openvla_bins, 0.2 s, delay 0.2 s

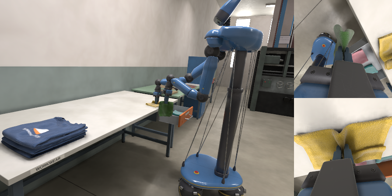R 106 53 1977, -7 98 21, 59 -13 80, 11. L 173 38 1675, -16 95 25, -24 -29 93, 8. Base. Camera 1266, 7 -98 -20

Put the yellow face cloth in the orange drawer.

128 128 128 128 128 128 16 128 128 129 123 156 135 11 128 128 128
